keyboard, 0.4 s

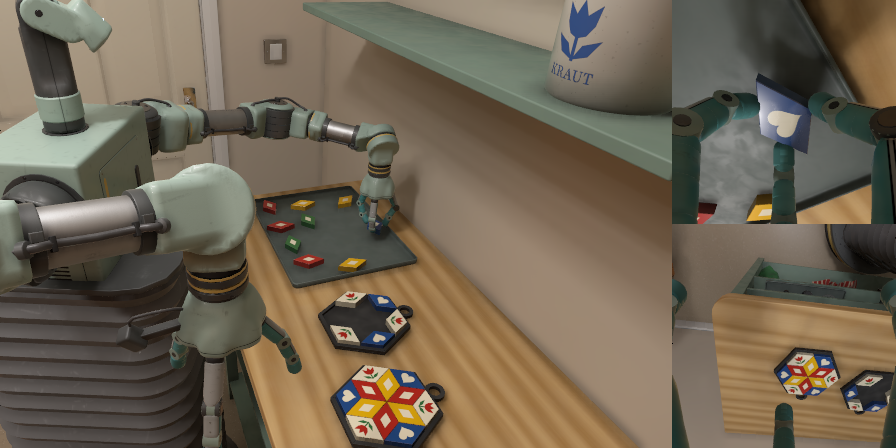R -106 465 403, 0 100 0, 2 0 100, 142, tips 0 -82 147, 71 41 147, -71 41 147. L 135 703 1197, 1 100 0, 96 -1 27, 41, tips 0 29 147, 24 -14 146, -25 -14 146. Base. Camera 749, 2 51 86, 100 -4 0

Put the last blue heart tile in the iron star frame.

L> a24 r12 s74 e5 x15
